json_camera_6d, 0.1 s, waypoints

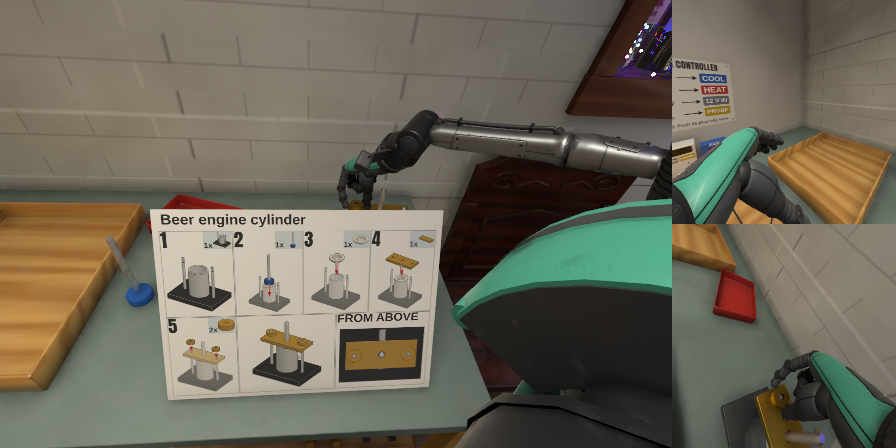R 44 -44 684, -5 76 65, -64 -52 56, 6, tips -3 32 125, 32 61 125, 7 45 71, -10 42 63, -22 41 57. L -500 186 274, -13 2 99, 84 53 10, 96, tips 15 12 123, 21 -106 124, 4 -106 125, -13 -107 122, -28 -104 102. Base. Head -41 37. Camera 555, 6 -75 -66
{"right": {"position": [0.044, -0.044, 0.684], "rotation": [-0.764, 0.391, -0.514, -0.644, -0.520, 0.561], "gripper": 0.006, "thumb": [-0.003, 0.032, 0.125], "index": [0.032, 0.061, 0.125], "middle": [0.007, 0.045, 0.071], "ring": [-0.010, 0.042, 0.063], "little": [-0.022, 0.041, 0.057]}, "left": {"position": [-0.500, 0.186, 0.274], "rotation": [0.523, -0.848, 0.087, 0.842, 0.530, 0.100], "gripper": 0.096, "thumb": [0.015, 0.012, 0.123], "index": [0.021, -0.106, 0.124], "middle": [0.004, -0.106, 0.125], "ring": [-0.013, -0.107, 0.122], "little": [-0.028, -0.104, 0.102]}, "base": [0.000, 0.000, 0.000], "head": [-0.717, 0.644]}

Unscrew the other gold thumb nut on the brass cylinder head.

{"right": {"position": [0.043, -0.043, 0.684], "rotation": [-0.758, 0.391, -0.523, -0.650, -0.521, 0.552], "gripper": 0.019, "thumb": [0.015, 0.023, 0.124], "index": [0.016, 0.070, 0.125], "middle": [0.007, 0.045, 0.071], "ring": [-0.010, 0.042, 0.062], "little": [-0.021, 0.041, 0.056]}, "left": {"position": [-0.500, 0.186, 0.274], "rotation": [0.522, -0.848, 0.087, 0.843, 0.529, 0.100], "gripper": 0.096, "thumb": [0.015, 0.012, 0.123], "index": [0.021, -0.106, 0.124], "middle": [0.004, -0.106, 0.125], "ring": [-0.013, -0.107, 0.122], "little": [-0.028, -0.104, 0.102]}, "base": [0.000, 0.000, 0.000], "head": [-0.714, 0.644]}
